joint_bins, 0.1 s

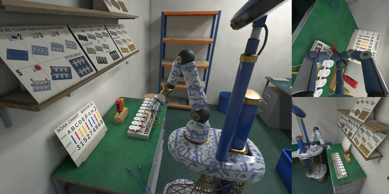R joints 30 20 -25 128 60 70 -106, 387 -129 244, 47 59 -66, 83 -3 56, 2, tips 0 -9 129, 9 2 133, -9 2 133. Torso joints 589. Base. Camera 169 837 837, 23 -87 -43, -97 -26 0

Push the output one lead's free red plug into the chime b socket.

134 138 132 120 132 130 104 0 128 128 128 128 128 128 128 128 128 128 128 128 128
